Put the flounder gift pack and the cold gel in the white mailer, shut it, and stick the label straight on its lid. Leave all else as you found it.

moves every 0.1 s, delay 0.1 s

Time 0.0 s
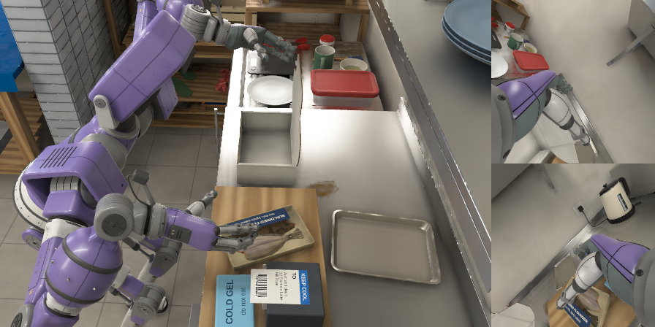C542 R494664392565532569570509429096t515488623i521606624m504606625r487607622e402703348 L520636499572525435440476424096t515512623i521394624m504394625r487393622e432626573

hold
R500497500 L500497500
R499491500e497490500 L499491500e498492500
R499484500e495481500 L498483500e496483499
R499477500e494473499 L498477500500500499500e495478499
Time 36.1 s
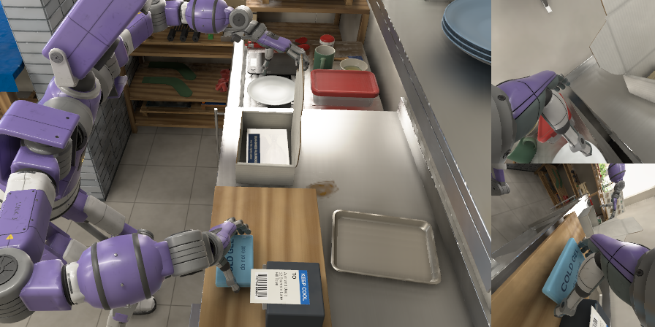C542 R496703399550587502499498600096t516477617i522619616m504618618r487612618e408659347 L531691570528595486410532529096t515525616i521382617m504381618r488380613e423654594

R510492554e531503507
R512488554e537499510
R512487551500501500500
R512487551
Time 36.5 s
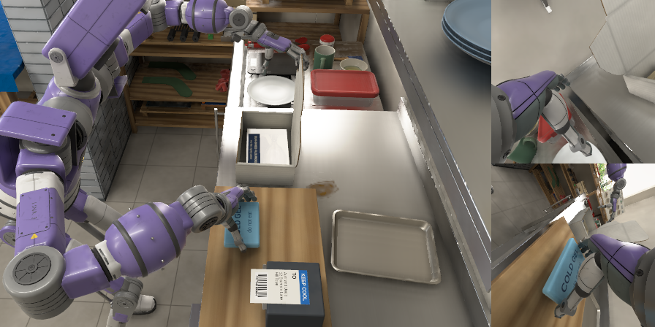C542 R501699422550587501501498600096t515477617i521619616m504618618r487612618e423660351 L531691570528595486410531529096t515525616i521382617m504381618r488380613e423654594

R513488553
R513492553501501500500
R512495553i500485506
R510497553500501500500e539497529
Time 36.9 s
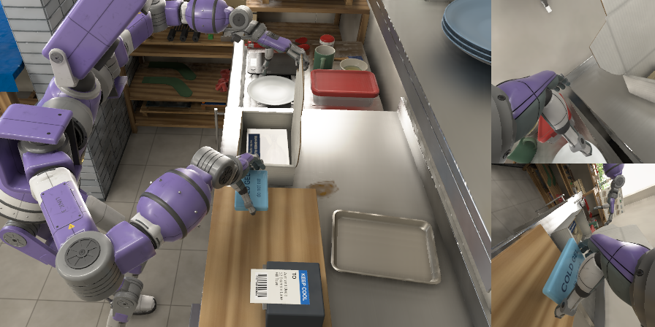C542 R506695443550587501502498600096t515477617i521619616m504618618r487612618e442660362 L531691570528595486410531529096t515525616i521382617m504381618r488380613e423654594

R510498554e538496533
R511497555501501499500e537498538
R510497554e534498541
R510495554500501500500
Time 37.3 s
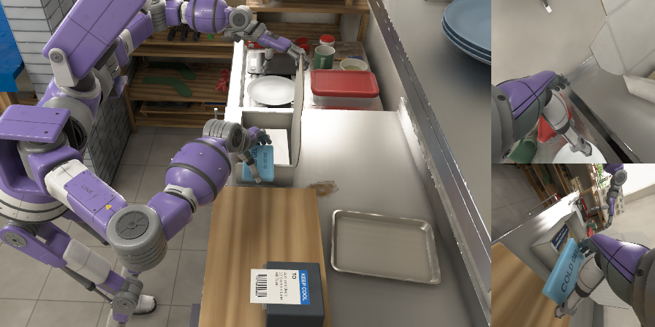C542 R511694470550587500504498600096t515477617i522619616m505618618r487612618e458659378 L531691570528595486410531529096t515525616i521382617m504381618r488380613e423654594

R510493553
R510494552
R509496548501501499500
R507500536
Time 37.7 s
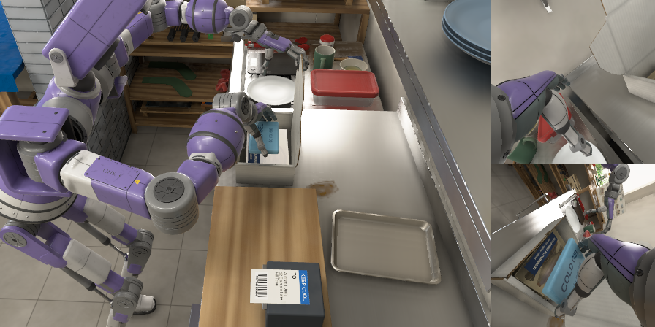C542 R514692489549587499505498600096t515477617i522619616m505618618r487612618e468658398 L531691570528595486410531529096t515525616i521382617m504381618r488380613e423654594

R504504525t499503501i498485506m500494502e507499522
R503504512
hold
hold
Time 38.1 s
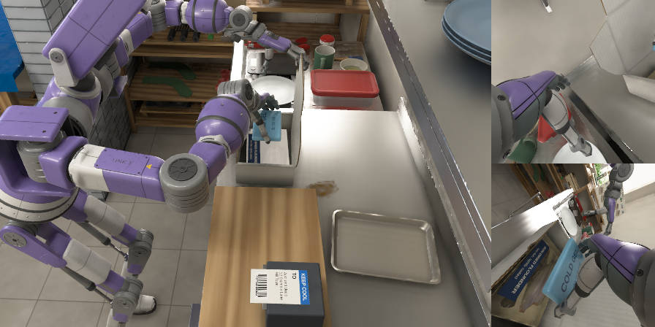C542 R516693499550587499505498600096t516477617i521619616m504618618r487612618e470657405 L531691570528595486410532529096t515525616i521382617m504381618r488380613e423654594

hold
R500509499
R501520500
R501527500
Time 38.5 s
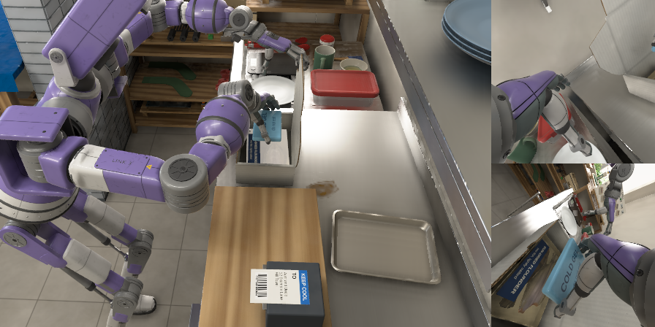C542 R516697499550586500505497600096t516477617i521619616m504618618r487612618e470660405 L531691570528595486410532529096t515525616i521382617m504381618r488380613e423654594

R501527500
R501523499
R501518499
R500515500
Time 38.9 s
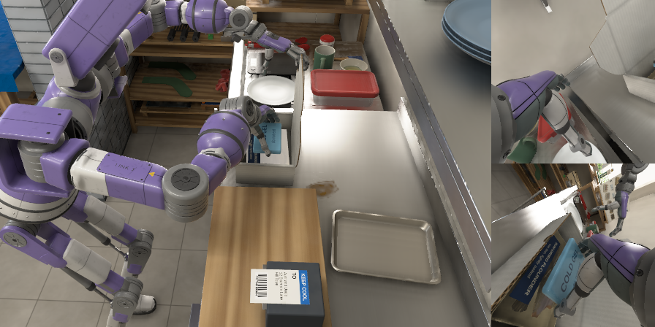C542 R517707498550587500505497600096t516477617i521619616m504618618r487612618e469666405 L531691570528595486410532529096t515525616i521382617m504381618r488380613e423654594

R500513501
R499513501
R500511500
R500507500
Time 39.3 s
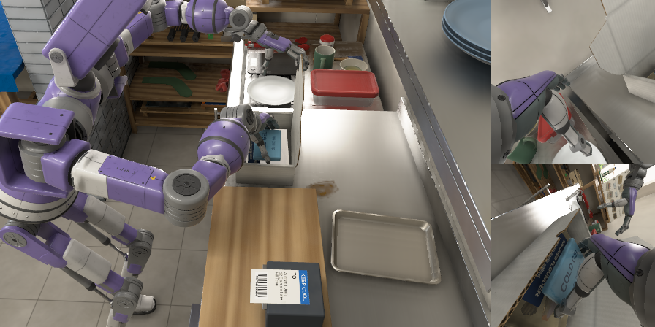C542 R517713499550586500505497600096t516477617i521619616m504618618r487612618e469669405 L531691570528595486410532529096t515525616i521382617m504381618r488380613e423654594

hold
Rt497504501i500485506m500494502
hold
R500500499t498503501i500489504m500495501
Rt500501501i500496502m500498501
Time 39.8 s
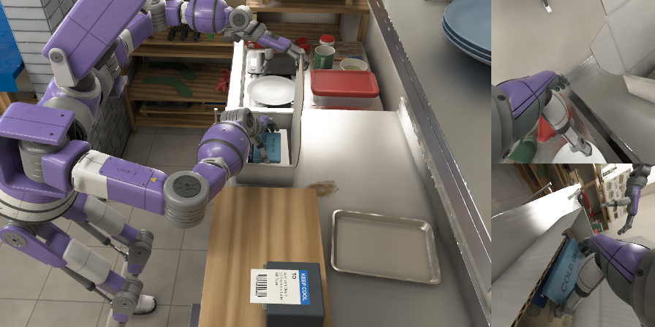C542 R517714499550586500505497600096t516477617i522619616m505618618r487612618e469670405 L531691570528595486410532529096t515525616i521382617m504381618r488380613e423654594

Rt500499500i499500500m500500499r500501500
Rt498499499i499501499m500501499r500502499
Rt501498498i499501498m500502498r500502498
Rt500497497i500502498m500503498r500503498
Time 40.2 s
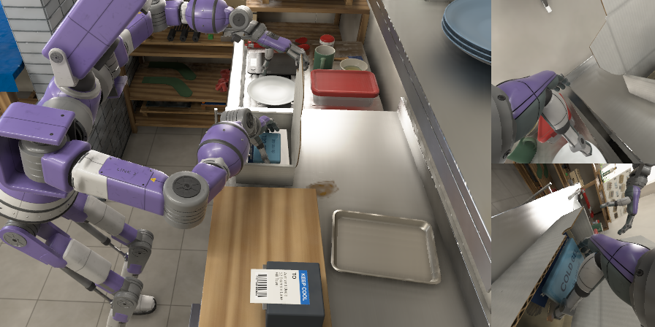C542 R517714498550586500505497600096t516475616i521621615m505619617r487614617e469670405 L531691570528595486410532529096t515525616i521382617m504381618r488380613e423654594

Rt499494496i500505496m500505496r500507495
Rt499495497i500503498r500510493
hold
hold
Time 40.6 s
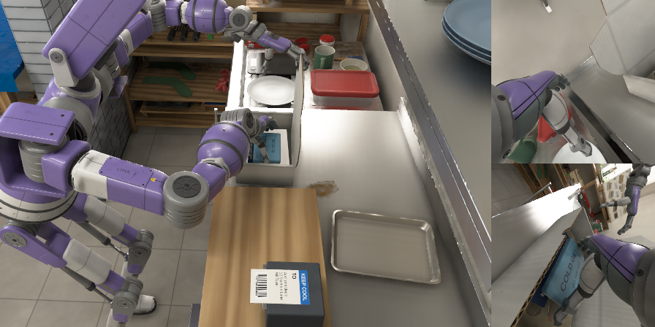C542 R517714498550586500505497600096t515469612i521625612m505624613r487623611e469670405 L531691570528595486410532529096t515525616i521382617m504381618r488380613e423654594

Rm499500500
hold
Ri500499500
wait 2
R500490500e502491500
R500481500e503485501
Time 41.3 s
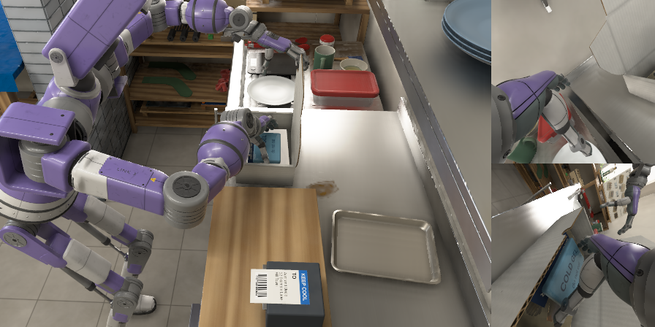C542 R517711498550586500505497600096t516469612i521623612m504624613r487625610e469669405 L531691569528595486410531529096t515525616i521382617m504381618r488380613e423654594

R498475500
R495473501
R492467501
R489461501
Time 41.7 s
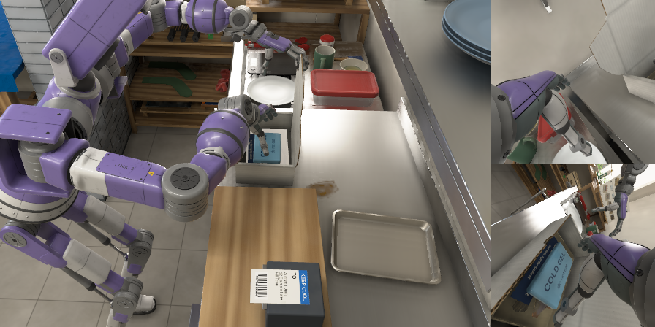C542 R515700499550586500505497600096t516469612i521623612m504624613r487625610e470662404 L531691570528595486410532529096t515525616i521382617m504381618r488380613e423654594

R488460501
R489462501
R491470500
R493479500e500484502
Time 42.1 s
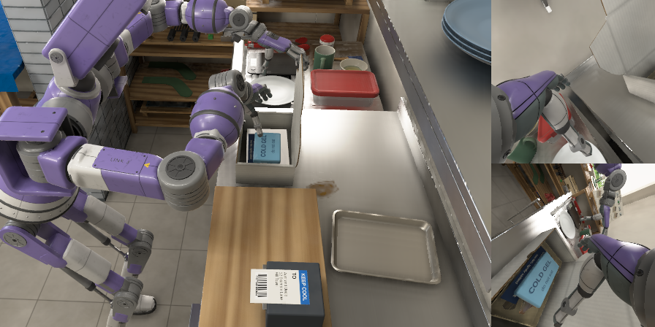C542 R510683499550586500505497600096t516469612i521623612m504624613r487625610e470653404 L531691570528595486410532529096t515525616i521382617m504381618r488380613e423654594

R497489500
hold
hold
R500500500
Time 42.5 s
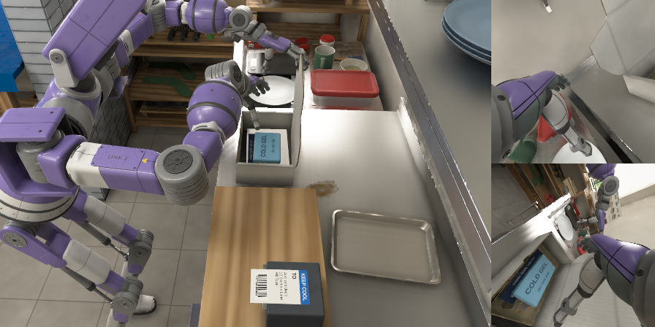C542 R509681499550587500505497600096t516469612i521623612m504624613r487625610e469651404 L531691569528595486410532529096t515525616i521382617m504381618r488380613e423654594

hold
Lt515490504i501495497m500498500
Lt546463503i502490494m500488498r499495499
Lt562432489i504484489m500479493r497488495
Lt546411468i504482485m500473487r496480488
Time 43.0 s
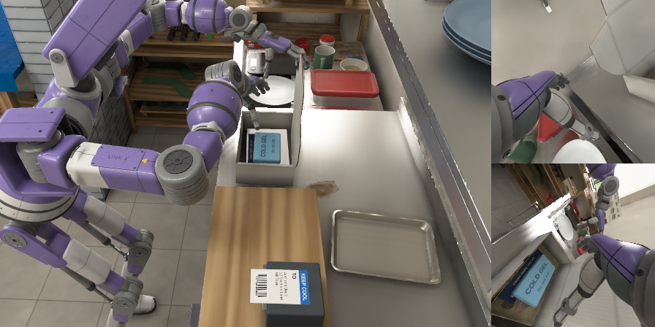C542 R509681499550586500505497600096t516469612i521623612m504624613r487625610e469651404 L531691570528595486410532529096t562491619i523371610m504368615r487374612e423654594

Lt502409456m501479487r496482487
Lt479438468i502492492r497488490
Li501496496m500496496
Lt486491498
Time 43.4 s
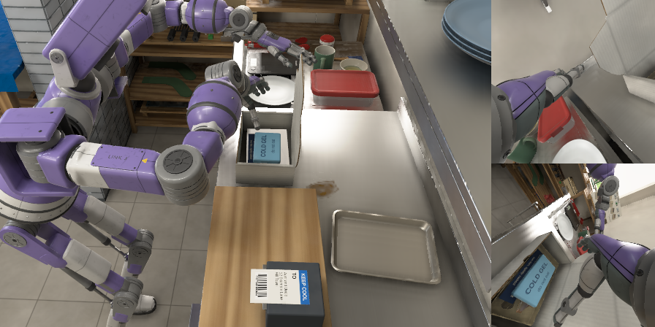C542 R509681499550586500505497600096t516469612i521623612m504624613r487625610e469651404 L531691570528595486410532529033t565401575i527358598m505347602r482355598e423654594

Rt500501500 Lt491496500
Rt517512506i501504498m500502500 Lr500500499
Rt546538506i502508495m500508500r499504499
Rt562569493i504512492m500520495r498510496 Lt499499499
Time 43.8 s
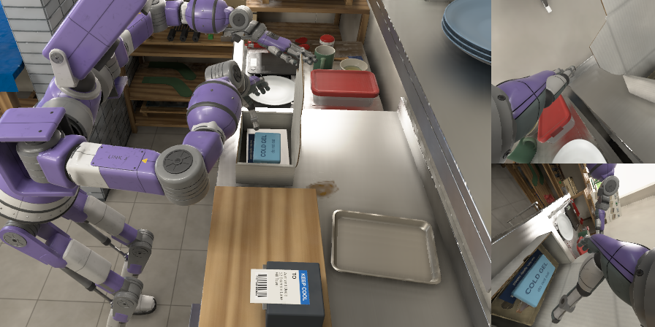C542 R509681499550586500505497600096t536482618i522627610m504628613r487626609e469651404 L531691570528595486410532529030t556397575i527357597m504347602r482355597e423654594

Rt547591471i504514490m501524490r496516491
Rt504594459i503511490m501515492r496515490
Rt480567466i502506493 Lr500500501
Rt474533485m500503498r499503497
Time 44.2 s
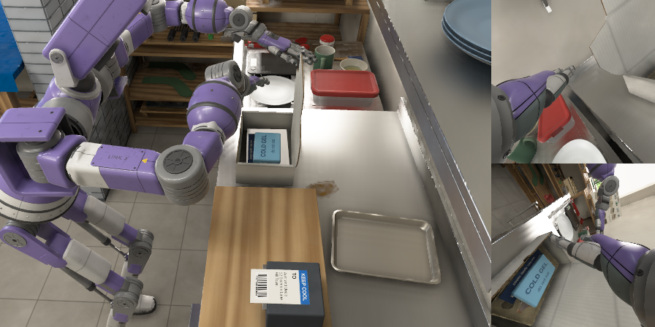C542 R509681499550586500505497600034t570596575i526641600m504650604r483645598e469651404 L531691570528595486410532529029t556396574i527357597m504347602r482354597e423654594

Rt486510498m500502499r500501498
R500500498500501500500t490505500m500502498
R499501489502504501500r500500499 L501500498r500500499
R497503477504509502500 L502501496
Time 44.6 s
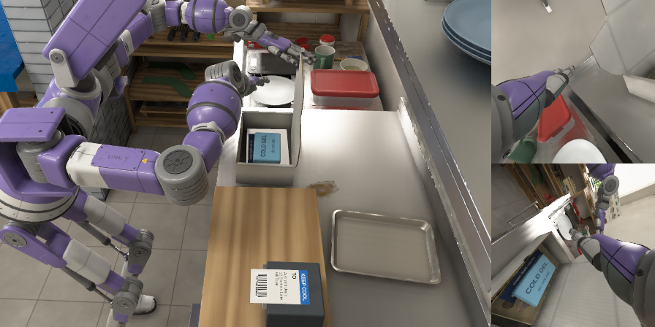C542 R509681496549587499510495599028t557604574i526641600m504653602r483645597e469651402 L531691569528595485410532529029t556396574i527357597m504347602r482355598e423654594

R496504464507513503500 L503502494r500500499
R496506457509516504500t501500500 L503502494
R496507452510519504500 L503502493
R496508451511521505500t499500500e474512456 L504502493
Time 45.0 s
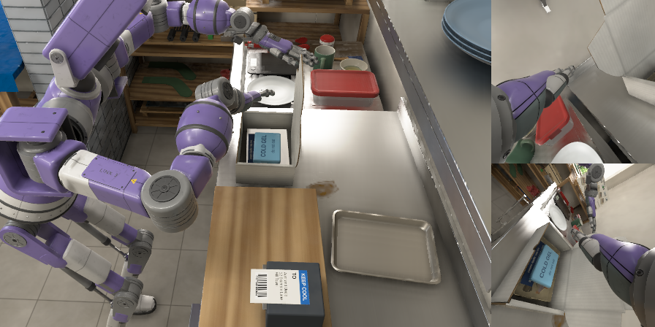C542 R507684479545589499532485594029t557603574i526641600m504653602r483645597e462657385 L533692567528595485410532529029t556396574i527357597m504347602r482355597e425654594

R496509452511521505500t497501500 L504502492
R496509452511521505500t496501500 L505503492
R495509452511520505500t499501500 L505503491
R495509451511520504500 L504503491
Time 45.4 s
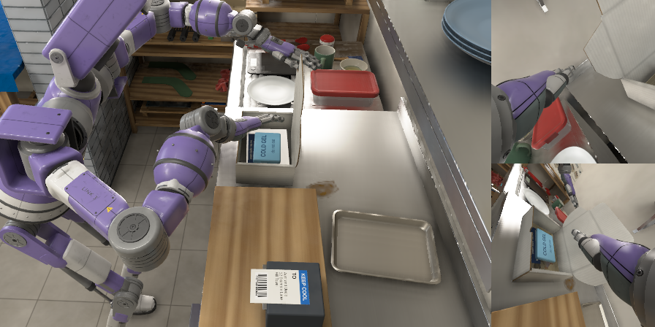C542 R505688458538592502560474576027t554604574i526641600m504653602r483645597e449662369 L535693563528595485410532529029t556396574i527357597m504347602r482355597e427654593

R499508449511521504500 L503503492
R506506452511520505500e466501475 L502502492
R523506464510520505500 L502501493
R540507477510521505500 L502501493
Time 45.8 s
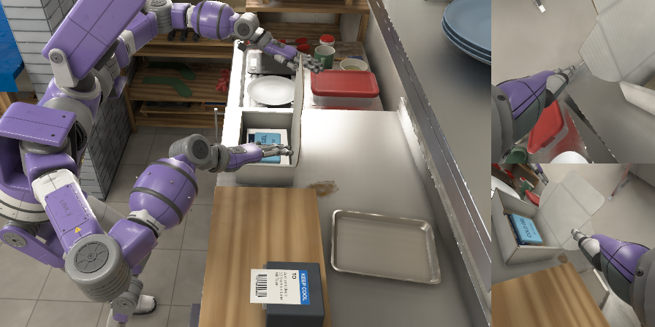C542 R509691439533594507581468548028t556604574i526641600m504653602r483645597e436664359 L536694560528595486410532529029t556396574i527357597m504347602r482355597e429654592

R547508490510519504500 L501501494
R543507498509516503500 L500501495
R533505504506512502500 L500499496
R522504508503508501500 L500499496
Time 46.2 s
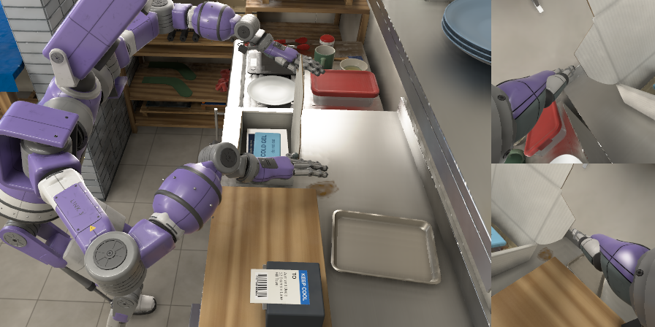C542 R527694437530595511592468523028t555604574i526641600m504653602r483645597e445669366 L536694557528595486410531529029t556396574i527357597m504347602r482355597e429654592

R511502507
R504500503501501500500
Re500495499
hold
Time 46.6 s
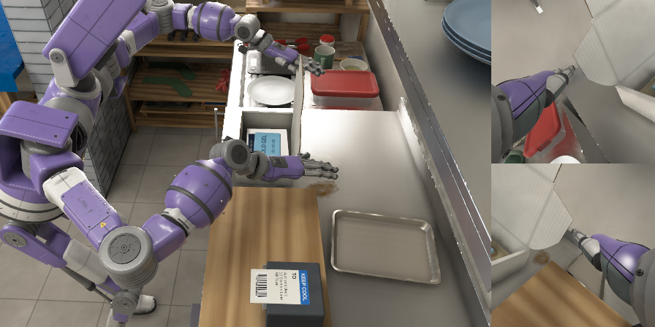C542 R529694438530595512593468519028t555604574i526641600m504653602r483645597e447669368 L536694557529595486410532529029t556396574i527357597m504347602r482355597e430654592

hold
R498500510499500502500 L496500491500500502500
R494500519499502504500 L491500482501498504500
R487498519499506507500 L485499484502494508500
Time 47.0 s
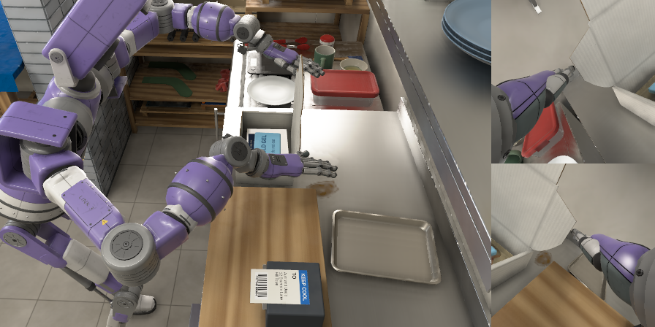C542 R527694443526596510595473517027t553605574i526641600m504653602r483645597e450668371 L533694552524596487408527527029t553395574i527357597m504347602r482355597e430653592

R481497514498510510500 L479497488503490510500
R478497514497512510500 L476496489505488509500t504501500
R478496516495513509500t506498500 L477496488507487508500e501491500
R479496518494513509500 L479495485507487507500t508502499
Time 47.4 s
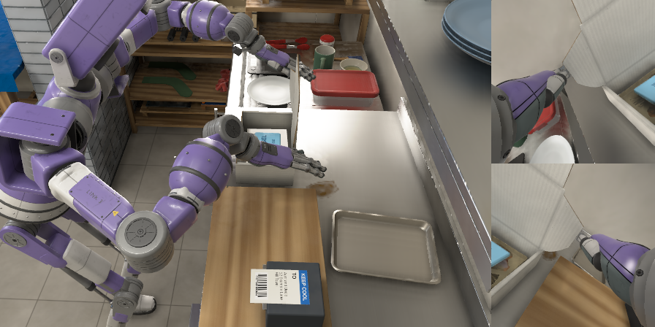C542 R519693446515599504599485500025t545607574i526641600m504653602r483645597e456665377 L524693550514599495402515511026t546393575i527357597m504347602r482355597e428651592

R480496520493512509500t510497500i500502497 L479495483508487508500t514504499
R482497520493509510500t511496500i500503496 L481497482507490509500t513505499
R486496520496504510500t511496500 L484496482505496510500t512504500
R494495514501495508500t510496500 L492495486500505509500t509504500
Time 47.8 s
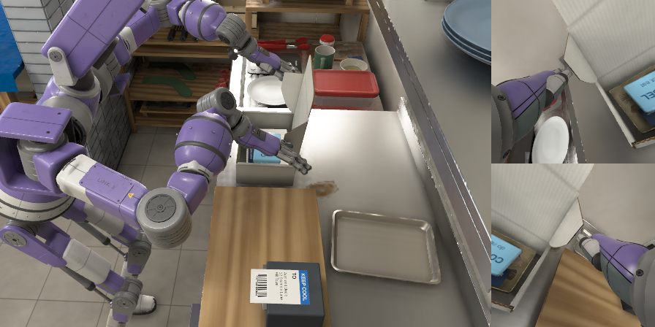C542 R510691455501600497599499487028t556604574i526641600m504653602r483645597e463662389 L515691542501600503400501498030t558397574i527357597m504347602r482355597e432648590

R503495507505488505500t509496500 L502495492495513506500
R506494502507485503500 L506494496493515504500t506503500
R507494502508484503500 L507494498492515504500t505502500
R507496501509484502500 L507496498492516503500
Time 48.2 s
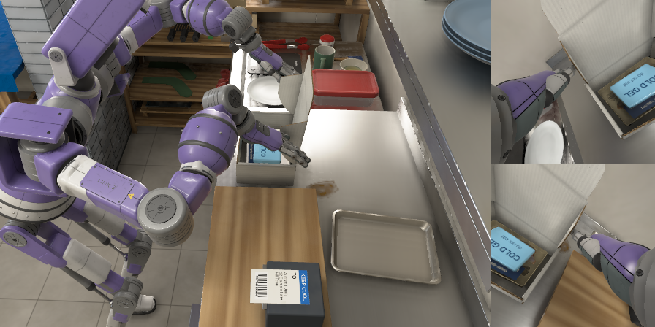C542 R512689456495600506600504506029t558603575i526641600m504653602r483645597e461663385 L517689541494600494401495516031t559398575i527357597m504347602r482355597e434648589

R508499500510484501500t506498499 L508499499491516502500
R508501499510485501500e494506491 L508501499491516502500t503501499e506501497
R507502498509485501500 L508501500491515502500t502500498
R507501498509485501500t503499499 L508501500491515503500
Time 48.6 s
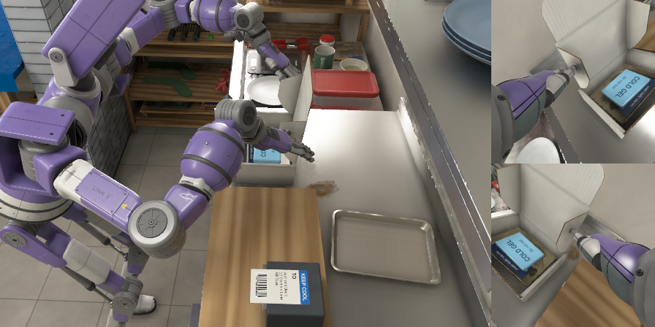C542 R516689456489597520595504532030t560602575i526641600m504653602r483645597e458666380 L521689540487597481409496541031t559398574i527357597m504347602r482355597e436649588

R508501499510485501500t502500499 L507502500491515503500
R509503499510485501500 L508503500491515502500t502500499
R508503499510486501500 L508503499490515502500
R506503500509486500500t499501499 L506503499490515501500t501500499
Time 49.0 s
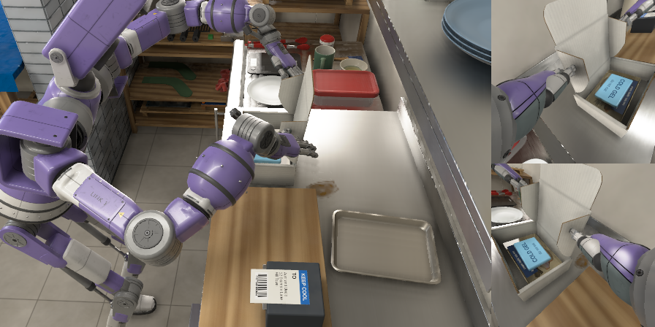C542 R519690456482593532585499552030t560602574i525641600m504653602r483645597e457671380 L524690540479593470421501561030t559397574i526357597m504347602r482355597e443652584

R504504501508486497500t498501499i501502497 L504504499492514498500
R498506501506489491500t497502499i502503497 L498506499494511492500t500500499
R493507502503491486500i504503496 L492507499495508487500t497498500
R489508503501493484500t498501500i505503495 L489508499496506484500t495498501i504500500
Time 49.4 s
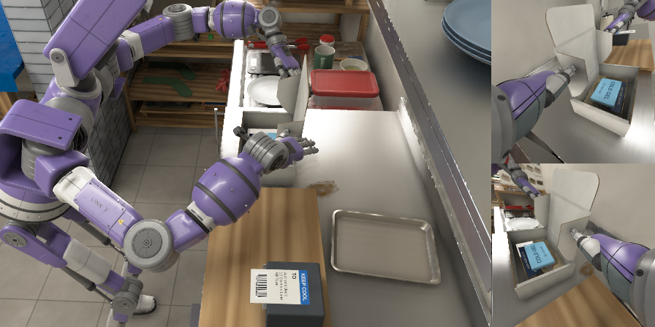C542 R519692456488592537576485563029t558603574i523641600m504653602r483645597e454677378 L524692540484592465430515570030t558397573i524357597m504347602r482355597e443656584

R489510503500496483500t498501500i505503495 L489509499498505483500
R489513503499496483500i506503495 L489512498499504483500t498500500e475507515
R488514502498496483500t498500501i507504494 L488514498499504483500i506499499e474504514
R487518502498497483500t497501501i507503494 L487518498500504483500t501501500
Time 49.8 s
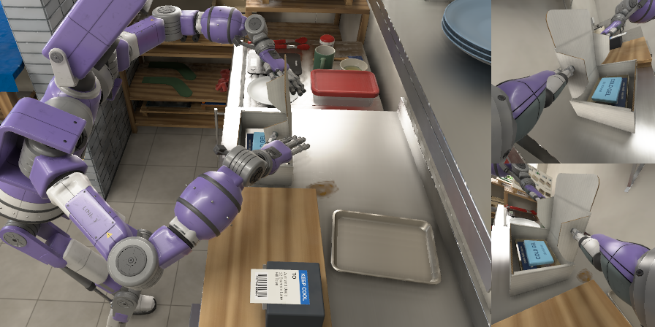C542 R516696457510592538567465566029t557604573i524642599m504653602r483645597e446682371 L520696540507592461440535572029t555396574i524357597m504347602r482355597e433660590

R486523503498496483500t498500501i507503494e479512488 L486522499500504483500t499500501i507500500
R486527503497495485500t498500501i507503494 L486527499501505485500i507501501
R487530503497495489500t499500500i506503494 L487530499502505488500i506502503
R489531503497496493500t498501500i505502494 L489532499502505492500i505503504
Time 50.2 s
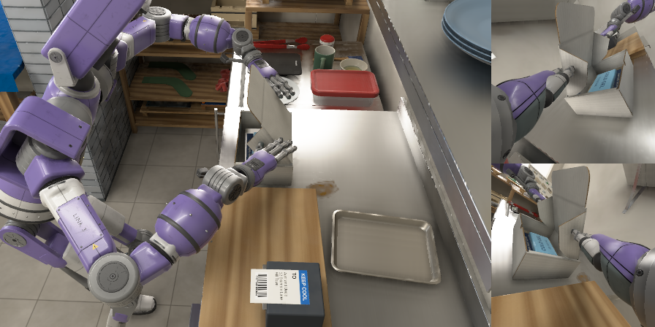C542 R511707457530587539553451569031t555604575i529646593m504653602r483645597e436688367 L515707541526587458454549574031t555396575i529353593m504347602r482355597e424663594

R490530503497496496500t500500499i504502495 L491530499502504496500i503504505
R490527502498496501500i502502494 L490529499502504502500t499499499i501506507
R491521502499497506500i501499499 L490524498503503506500t499499499
R494512502t499500500i498497505 L493516499503502505500t499499499i500506507
